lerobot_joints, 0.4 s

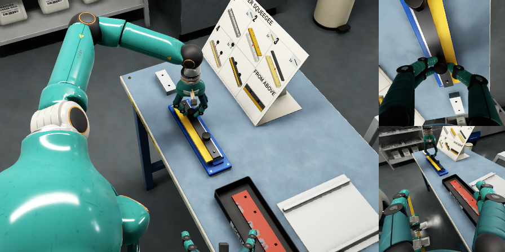R joints 30 32 -3 143 77 -82 81, 335 -46 242, 24 86 -45, 96 -26 2, 126, tips 0 -75 146, 12 74 147, -12 74 147. L joints 41 94 -44 102 -87 73 -167, 391 475 72, 0 -2 -100, -99 14 -1, 19, tips 0 18 146, 12 -16 147, -12 -20 146. Torso joints 470. Base. Camera 178 -421 1120, 14 62 -77, 98 -22 1
{"right_j1.pos": 30.4, "right_j2.pos": 31.6, "right_j3.pos": -2.7, "right_j4.pos": 143.5, "right_j5.pos": 76.5, "right_j6.pos": -82.2, "right_j7.pos": 80.5, "right_grip.pos": 100, "right_thumb_x.pos": 0.0, "right_thumb_y.pos": -74.9, "right_thumb_z.pos": 145.6, "right_index_x.pos": 11.5, "right_index_y.pos": 73.6, "right_index_z.pos": 146.7, "right_middle_x.pos": -11.5, "right_middle_y.pos": 73.6, "right_middle_z.pos": 146.7, "left_j1.pos": 41.2, "left_j2.pos": 94.4, "left_j3.pos": -43.9, "left_j4.pos": 102.2, "left_j5.pos": -86.8, "left_j6.pos": 72.6, "left_j7.pos": -167.5, "left_grip.pos": 15, "left_thumb_x.pos": 0.0, "left_thumb_y.pos": 18.0, "left_thumb_z.pos": 145.5, "left_index_x.pos": 11.5, "left_index_y.pos": -16.1, "left_index_z.pos": 146.5, "left_middle_x.pos": -11.5, "left_middle_y.pos": -20.0, "left_middle_z.pos": 145.6, "t1.pos": 469.9, "forward.pos": 0.0, "left.pos": 0.0, "turn_left.pos": 0.0}

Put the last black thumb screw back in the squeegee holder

{"right_j1.pos": 30.3, "right_j2.pos": 31.6, "right_j3.pos": -2.7, "right_j4.pos": 143.5, "right_j5.pos": 76.5, "right_j6.pos": -82.2, "right_j7.pos": 80.5, "right_grip.pos": 100, "right_thumb_x.pos": 0.0, "right_thumb_y.pos": -74.9, "right_thumb_z.pos": 145.6, "right_index_x.pos": 11.5, "right_index_y.pos": 73.6, "right_index_z.pos": 146.8, "right_middle_x.pos": -11.5, "right_middle_y.pos": 73.6, "right_middle_z.pos": 146.8, "left_j1.pos": 41.1, "left_j2.pos": 94.3, "left_j3.pos": -43.8, "left_j4.pos": 102.2, "left_j5.pos": -87.3, "left_j6.pos": 72.8, "left_j7.pos": -135.4, "left_grip.pos": 24, "left_thumb_x.pos": 0.0, "left_thumb_y.pos": 24.5, "left_thumb_z.pos": 145.6, "left_index_x.pos": 11.5, "left_index_y.pos": -24.3, "left_index_z.pos": 146.7, "left_middle_x.pos": -11.5, "left_middle_y.pos": -26.5, "left_middle_z.pos": 146.2, "t1.pos": 469.9, "forward.pos": 0.0, "left.pos": 0.0, "turn_left.pos": 0.0}
